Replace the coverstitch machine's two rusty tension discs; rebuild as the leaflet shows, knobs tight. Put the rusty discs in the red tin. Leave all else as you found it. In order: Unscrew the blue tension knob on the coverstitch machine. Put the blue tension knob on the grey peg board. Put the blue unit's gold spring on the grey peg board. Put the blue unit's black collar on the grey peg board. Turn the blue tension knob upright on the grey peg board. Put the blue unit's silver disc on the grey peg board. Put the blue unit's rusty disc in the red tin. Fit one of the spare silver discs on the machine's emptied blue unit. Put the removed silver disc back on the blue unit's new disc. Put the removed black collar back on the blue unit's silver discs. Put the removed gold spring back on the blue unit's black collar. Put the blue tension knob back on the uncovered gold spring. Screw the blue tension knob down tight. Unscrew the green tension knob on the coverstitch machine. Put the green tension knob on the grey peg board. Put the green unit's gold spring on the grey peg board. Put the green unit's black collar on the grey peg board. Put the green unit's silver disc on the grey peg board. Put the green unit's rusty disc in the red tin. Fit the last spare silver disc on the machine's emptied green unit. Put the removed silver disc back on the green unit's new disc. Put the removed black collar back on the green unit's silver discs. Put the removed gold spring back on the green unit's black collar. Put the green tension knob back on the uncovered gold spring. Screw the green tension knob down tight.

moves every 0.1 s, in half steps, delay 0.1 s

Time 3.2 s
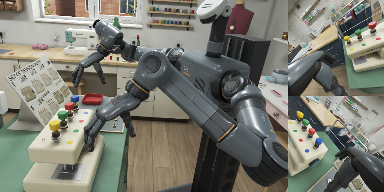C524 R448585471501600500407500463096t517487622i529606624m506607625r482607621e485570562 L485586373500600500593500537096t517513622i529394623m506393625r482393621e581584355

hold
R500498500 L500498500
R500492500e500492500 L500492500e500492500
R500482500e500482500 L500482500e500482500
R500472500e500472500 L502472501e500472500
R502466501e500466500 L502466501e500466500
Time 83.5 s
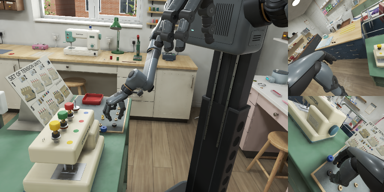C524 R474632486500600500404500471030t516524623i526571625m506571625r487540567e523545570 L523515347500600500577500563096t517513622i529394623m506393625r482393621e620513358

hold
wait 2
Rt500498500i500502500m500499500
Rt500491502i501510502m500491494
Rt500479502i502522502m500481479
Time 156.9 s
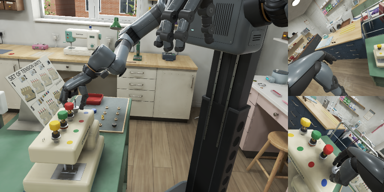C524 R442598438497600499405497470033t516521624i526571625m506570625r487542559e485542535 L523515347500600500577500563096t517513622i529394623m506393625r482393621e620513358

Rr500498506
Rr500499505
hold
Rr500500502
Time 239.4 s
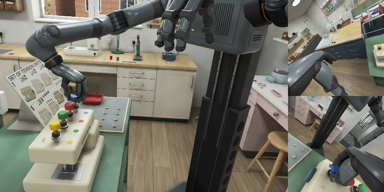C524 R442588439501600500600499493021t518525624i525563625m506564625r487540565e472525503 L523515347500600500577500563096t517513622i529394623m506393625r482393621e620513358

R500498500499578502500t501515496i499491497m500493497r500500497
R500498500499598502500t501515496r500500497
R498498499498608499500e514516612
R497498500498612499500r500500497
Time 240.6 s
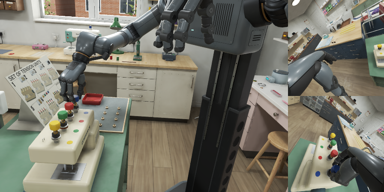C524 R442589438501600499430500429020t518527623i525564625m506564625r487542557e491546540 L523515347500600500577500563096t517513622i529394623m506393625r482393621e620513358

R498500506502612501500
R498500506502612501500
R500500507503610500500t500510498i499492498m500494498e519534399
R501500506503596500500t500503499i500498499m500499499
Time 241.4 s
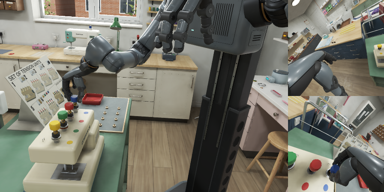C524 R441588438500600499408501538025t518524624i525566625m506565625r487542557e499558512 L523515347500600500578500563096t517513622i529394623m506393625r482393621e619513358

R500500500500428500500t499494499i501507499m500507500r500499502e485488575
R502500501500404500500t499494499i501508499r500499505
R502498501500392500500t499497500i501505500r500498506
R503498500500386500500t499501500r500499506
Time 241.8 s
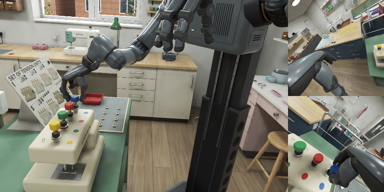C524 R442589439500600501403500475038t518518623i526573625m506572625r487541561e496554529 L523515348500600500578500563096t517513622i529394623m506393625r482393621e620513358

R501498498499386502500r500499505e465440585 L501500498
R501498498497386500500
R501498498498388499500r500500502
R500496500498392499500 L500500500
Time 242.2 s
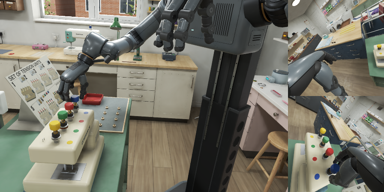C524 R442589439500600501444501417036t517520623i526573625m506573625r487540566e487540543 L523515347500600500578500563096t517513622i529394623m506393625r482393621e620513358

R500498500498396499500e452440491
R498498499498398499500
R501496498498398499500
R502496497498394499500
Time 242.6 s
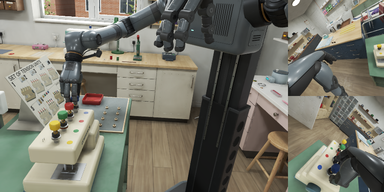C524 R442589439500600501516501401036t517521623i526573625m506573625r487540567e478531537 L523515347500600500577500563096t517513622i529394623m506393625r482393621e620514358

R502498497498390499500
R502498497498388499500
R502498497500386497500i500497500m500499500
R502496497501396498500t500504501i499493500m500495500
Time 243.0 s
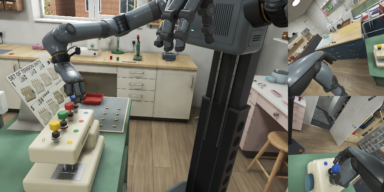C524 R442589439500600500582500443036t517521623i526573625m506573625r487540567e472528515 L523515347500600500577500563096t517513622i529394623m506393625r482393621e620513358

R502496497500410500500
R502498497500442500500t500504500i499493499m500495500
R503498500500474500500t500506500i499493500m500495500
R500498503t500501500i499494500m500495500 L499498504
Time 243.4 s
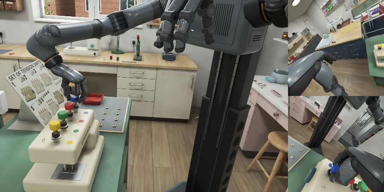C524 R442588438501600500600499494026t517524624i525565625m506567625r487540567e472525502 L523515347500600500577500563096t517513622i529394623m506393625r482393621e620513358

Ri500500499m500495500
Rt500501499i500500499m500497500
R500500500500526500500t501510498i499493498m500498499
R500500500500558500500t501516496i499489498m500495497r500500497
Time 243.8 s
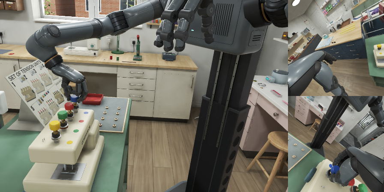C524 R442588439500600500600500493024t517523624i525565625m506564625r487540567e472526504 L523515347500600500577500563096t517513622i529394623m506393625r482393621e620513358

R499500502500586500500t502519495i499488497m500493496e503516590
R498500503500602500500t503521495i499488497m500493497r500500497
R499498502498610499500t503522494i499487496m500492497r500500497
R499498502497612500500t504521494r500500497
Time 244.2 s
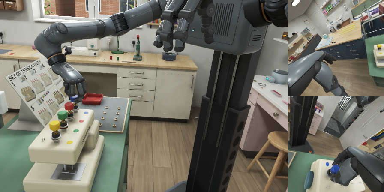C524 R442589438500600501567500426021t515526624i525564625m506564624r487540563e474529524 L523515348500600500577500563096t517513622i529394623m506393625r482393621e620513358

R498500503499610502500i499486495m500491496r500500497 L501500498
R499500502500608500500r500500497e536516581
R498500503497604500500e545534558 L499500502
R497498505497602500500r500501497
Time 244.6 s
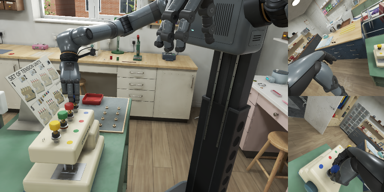C524 R442589438501600501504501400020t516527624i525564625m506564624r487540560e481534541 L523515347500600500577500563096t517513622i529394623m506393625r482393621e620513358

R499498504499604502500e551560514
R499498504500608503500
R499498504500612503500m500490496r500501499
R498500506500612500500
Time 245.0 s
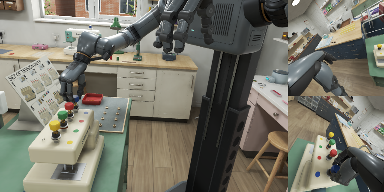C524 R442589438501600500433500426021t515527623i525564625m506564624r487541557e492548539 L523515347501600500577500563096t517513622i529394623m506393625r482393621e620513358

R498500506500614500500
R498500506502614501500t506520495r500501500
R498500506504606501500e517528399
R500500507504596501500
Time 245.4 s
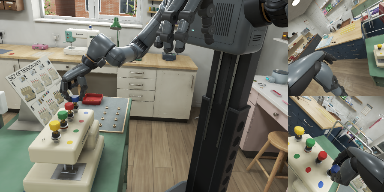C524 R441589437501600498400501507020t514527624i525562625m506565625r486543557e498557520 L523515347500600500577500563096t517513622i529394623m506393625r482393621e620513358

R502500511504572501500
R504498512503536500500t508521494i499490497
hold
hold
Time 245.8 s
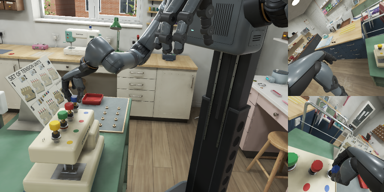C524 R441589437500600498407500537019t514527624i525560624m506565625r486543557e499559511 L522515346501600500577499563096t517513622i529394623m506393625r482393621e620513358

Rt504512497i500495498m500493497
Rt500501500i500499500m500499500
Rt499499500i500501500m500501500
Rt500499500i500501500m500502500
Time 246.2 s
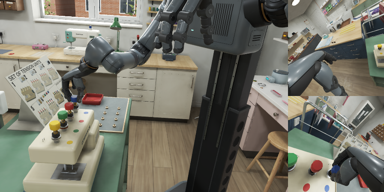C524 R441588437500600499407500537022t514525624i525562625m506565625r486543557e499559511 L522515347501600500577500563096t517513622i529394623m506393625r482393621e620513358

R504500508t500499500i500501500m500502500
R505500503t500498499i500501499m500503500 L503498502
R503500502t500494499i501509499m500507500r500499503
Rt502493500i501511499r500499505
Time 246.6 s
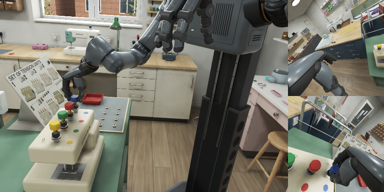C524 R441588438500600499408500539028t514523624i525566625m506568625r486543557e500559511 L523515347500600500578500563096t517513622i529394623m506393625r482393621e620513358

Rt502497500r500499505
Ri500503500m500502500r500499505
Ri500499500r500499505
Rt501501500r500499504
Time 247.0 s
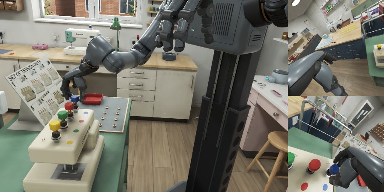C524 R442588439500600499408500538040t516518623i526575624m506574625r487541563e500559511 L523515347500600500578500563096t517513622i529394623m506393625r482393621e620513358

hold
hold
R500486500
R500470500
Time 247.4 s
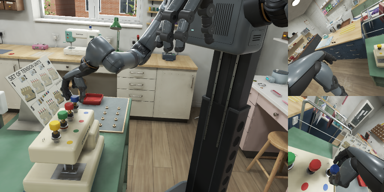C524 R442588438500600500408500538038t517519623i526574624m506574625r487540566e499558510 L523515347500600500577500563096t517513622i529394623m506393625r482393621e620513358

R500454497500498500500
R501448491500494500500t500502500i500498500m500498500
R501464474500484500500t500503500i500499500m500498499
R500484454500472500500t500502500i500499500m500499500e479484488
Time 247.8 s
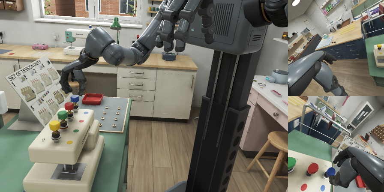C524 R442578436500600499406500533036t517520623i526573624m506573625r487540566e497557508 L523515347500600500577500563096t517513622i529394623m506393625r482393621e620513358

R500498444500466500500t500503500i500499500m500498500
R498500443500464500500t500499500m500500501
R500500441500464500500t500499500 L499500502
R500498444500464500500t500499500m500501500
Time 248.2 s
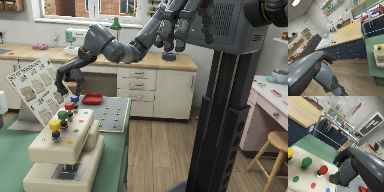C524 R441578423500600500400500507034t517521623i526572624m506572625r487540566e493553505 L523515347500600500577500563096t517513622i529394623m506393625r482393621e620513358

R501498442500464500500
R501500442497466500500
R501500442497466500500
R500502451500470500500
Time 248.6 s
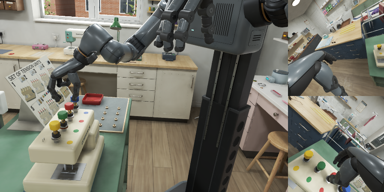C524 R442578413500600500401500485035t517521623i526572624m506573625r487540566e491550501 L523515347500600500577500563096t517513622i529394623m506393625r482393621e620513358

R500508466500480500500
R501516481497488500500
R502514494
R500506500 L502498501
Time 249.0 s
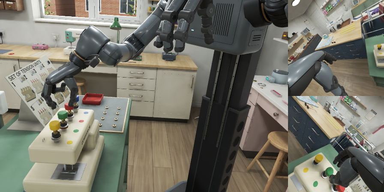C524 R442580406500600500404500471035t517521623i526572624m506573625r487540566e490550499 L523515347500600500577500563096t517513622i529394623m506393625r482393621e620513358

R500500500500500500500
R500498500
hold
hold
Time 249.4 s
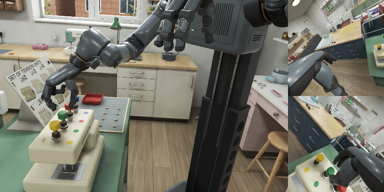C524 R442580406500600500404500471035t517521623i526572624m506573625r487540566e490550499 L523515347500600500577500563096t517513622i529394623m506393625r482393621e620513358

L500500500
hold
hold
R500516497
R499530494t500503500i500498500m500497500
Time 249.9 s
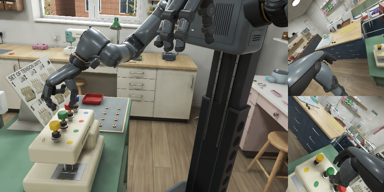C524 R442581406500600500404500471035t517521623i526572624m506573625r487540566e491550499 L523515347500600500577500563096t517513622i529394623m506393625r482393621e620513358

R501534496t500504499i500499500m500498499
R501530498t500502500m500498500
R502518501t500503500i500499500m500498500
R502506501t500508499i500496500m500496499r500500498
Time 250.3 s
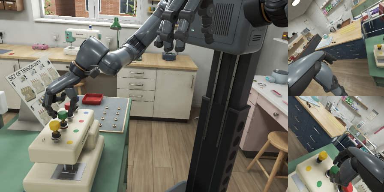C524 R442588405500600500404500471030t517524623i526571624m506570625r487540566e492551499 L523515347500600500577500563096t517513622i529394623m506393625r482393621e620513358

Rt500501500i500500501m500499500r500500501
Rt500498500i500499500m500498500r500500501
Ri500495500m500501500
hold
Rm500501500
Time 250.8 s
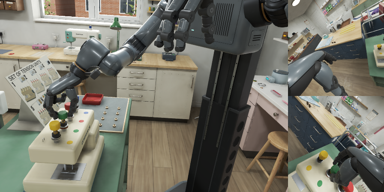C524 R442588405500600500404500471027t517524623i525567625m506569624r487540567e492551499 L523515347500600500577500563096t517513622i529394623m506393625r482393621e620513358

Rt500503500i500499499m500498500
Rt501509499i500497499m500495499r500500498
Rt501514497i500494498m500493498r500500497
Rt501509498i500495499m500496499
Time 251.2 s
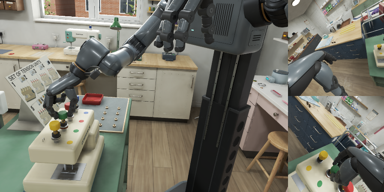C524 R442588405500600500404500471023t517527623i525566624m506567624r487540565e492551499 L523515347500600500577500563096t517513622i529394623m506393625r482393621e620513358

Rt500509498i499493499m500495499r500500497
Rr500500497
hold
Rt501509498r500500497
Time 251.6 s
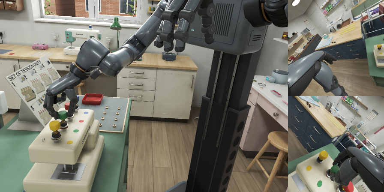C524 R442588405500600500404500471022t517527623i525565625m506567624r487540562e492551499 L523515347500600500577500563096t517513622i529394623m506393625r482393621e620513358

hold
R500500500500494500500e493496507
R500500500500468500500r500501497e483492527
R500500500500440500500
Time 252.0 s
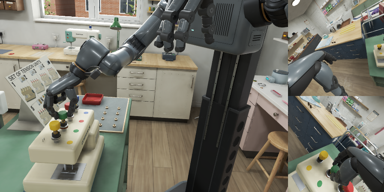C524 R442588405500600500410500456022t517527623i525565625m506566624r487541558e490550501 L523515347500600500577500563096t517513622i529394623m506393625r482393621e620513358

R500500500500418500500
R500498500500406500500t501511497m500495498r500501499
R499498502498402499500t501513497i500493498
R500498500498400499500t501515496m500494497r500501499
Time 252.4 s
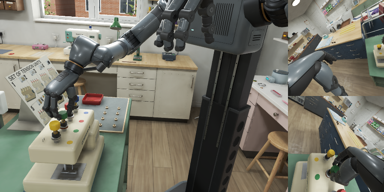C524 R442588405500600501450500413022t517527623i525565625m506566624r487542557e483544511 L523515348500600500578500563096t517513622i529394623m506393625r482393621e620513358

R500498500500400500500m500494498
R498498499500400500500
R498498499498400499500t500514496
R498498499498400499500t500511497i500495498m500496498
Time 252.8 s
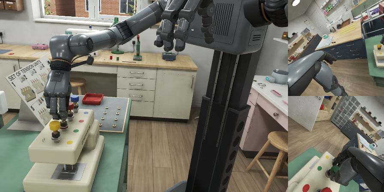C524 R442588406500600500530500405022t517527623i525565625m506566624r486543556e476534506 L523515348500600500577500563096t517513622i529394623m506393625r482393621e620513358

R500500497500412500500t500504499i500498499m500499499
R500500497501428498500t500499500i500501500m500501500
R502498497501456498500t500499500m500502500
R502498497500490500500t499498500i500502500m500502500
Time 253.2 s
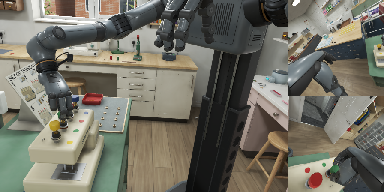C524 R442588406500600500567500426025t518524623i525566625m506567624r486543556e476526491 L523515347500600500577500563096t517513622i529394623m506393625r482393621e620513358

R500500497500534500500t499499500i500503500m500503500
R497498500501570498500t499497500i501506500m500504500r500499502
R502498501501592498500t499497500m500504501r500499505e509550592
R503500502498600499500r500497506e524560578
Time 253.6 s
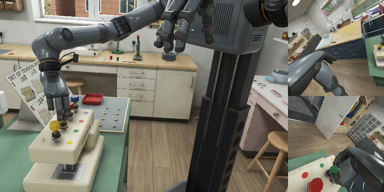C524 R442587405500600501530501405033t517521624i526571625m506571624r487542558e476533503 L523515347500600500577500563096t517513622i529394623m506393625r482393621e620513358

R503500500497602500500t499500500r500498506
R500498500499602502500i500501500r500499505 L500500500
R501500498500606500500r500500504
R501502496500612500500 L501500498
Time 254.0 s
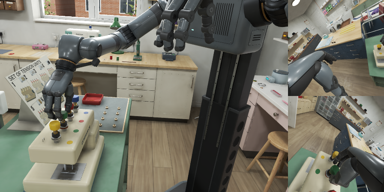C524 R442587406501600500455501411035t517521624i526573625m506572625r487540565e483544511 L523515348500600500577500563096t517513622i529394623m506393625r482393621e620513358

R500502497500618500500
R501502498502620501500
R501500498502620501500
R501500498502620501500e536496396
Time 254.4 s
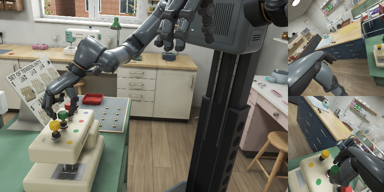C524 R442587405502600499403501476035t517521624i526573625m506572625r487540566e493551497 L523515348500600500577500563096t517513622i529394623m506393625r482393621e620513358

R500502500503614502500t500505500i500495500m500495500
R500500500504598501500e523464401
R502500501504572501500t500505500i500495500m500495500
R503498502503536502500t500504500i500495500m500499500 L499500502
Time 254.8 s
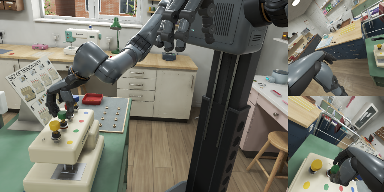C524 R441587405500600499412501548026t517526624i525568625m506568625r487540566e498545478 L523515347500600500577500563096t517513622i529394623m506393625r482393621e620513358

R503498502502512501500t500504500i500495500
Rt500504500i500499500m500500499
Rt500504499i500497499m500496499
R502500501501482498500t501509497i500494498m500493498r500501498
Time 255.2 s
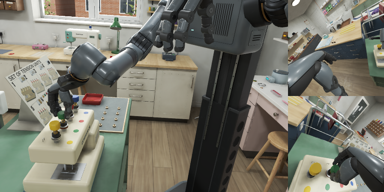C524 R441587405500600500413500549024t517527624i525567625m506568625r487540566e498544476 L523515347500600500577500563096t517513622i529394623m506393625r482393621e620513358

R501500498500448500500t501515495i499491497m500491497r500500497
R501498498500416500500t501514496
R502496501499396502500m500492497r500500497e467526604
R502496501499386502500r500500497
